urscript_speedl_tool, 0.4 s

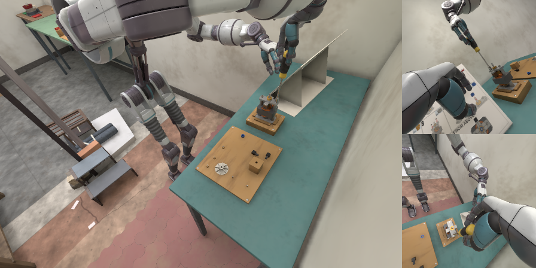R 264 374 645, -3 96 -26, 4 26 96, 24, tips 21 36 153, 34 80 154, 9 81 154. L 308 566 871, 22 79 -57, -27 61 74, 40, tips 21 -28 153, 30 -89 155, 6 -89 154. Base. Camera 1524, -9 76 65, 99 12 0

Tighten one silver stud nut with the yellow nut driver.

speedl(in_tool([0.001, 0.001, 0.000, 0.00, 0.47, 1.76]), a=5) # right
rq_move(235) # right
set_thumb([-0.001, -0.003, 0.001]) # right
set_index([0.002, 0.003, 0.000]) # right
set_middle([0.000, 0.000, 0.000]) # right
speedl(in_tool([0.000, 0.000, 0.000, 0.00, 0.00, 0.00]), a=5) # left
rq_move(167) # left
set_thumb([0.000, 0.000, 0.000]) # left
set_index([0.000, 0.000, 0.000]) # left
set_middle([0.000, 0.000, 0.000]) # left
set_base([0.000, 0.000, 0.000])
